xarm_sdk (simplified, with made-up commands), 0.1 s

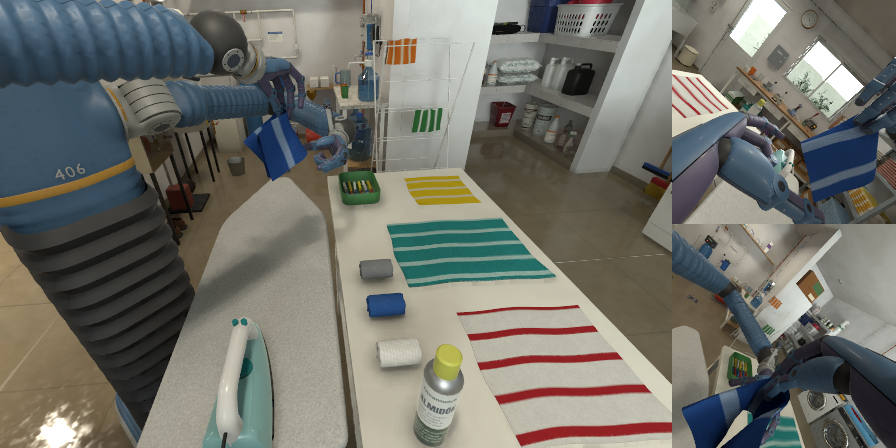R 451 358 1321, -12 39 -91, -27 87 40, 1, tips 18 32 144, 23 49 142, 6 48 141, -10 80 137. L 458 408 1205, -14 -99 -4, -99 14 3, 76, tips 15 21 141, 15 -104 142, 6 -34 81, -9 -31 70. Camera 1014 -113 1514, -55 62 -55, 76 65 -3
right.set_servo_cartesian([450.9, 358.1, 1320.7, 156.1, 0.0, -162.9])
right.set_gripper_position(9)
right.move_thumb(17.6, 32.4, 143.9)
right.move_index(23.0, 49.2, 141.7)
right.move_middle(6.0, 48.0, 140.7)
right.move_ring(-10.3, 80.3, 137.3)
left.set_servo_cartesian([457.6, 407.7, 1204.7, 138.8, -87.0, -56.9])
left.set_gripper_position(553)
left.move_thumb(15.3, 21.4, 140.5)
left.move_index(15.1, -104.5, 142.2)
left.move_middle(6.3, -33.8, 80.7)
left.move_ring(-8.5, -31.0, 70.4)

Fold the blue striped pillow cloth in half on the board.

right.set_servo_cartesian([445.3, 365.6, 1321.4, 156.2, -0.1, -162.9])
right.set_gripper_position(2)
right.move_thumb(18.1, 36.0, 143.5)
right.move_index(22.2, 46.8, 140.2)
right.move_middle(5.9, 46.1, 139.8)
right.move_ring(-10.3, 80.0, 137.3)
left.set_servo_cartesian([451.7, 411.5, 1205.0, 140.4, -88.0, -58.7])
left.move_thumb(15.4, 21.5, 140.5)
left.move_index(15.2, -104.5, 142.2)
left.move_middle(6.3, -33.8, 80.8)
left.move_ring(-8.6, -31.8, 69.7)
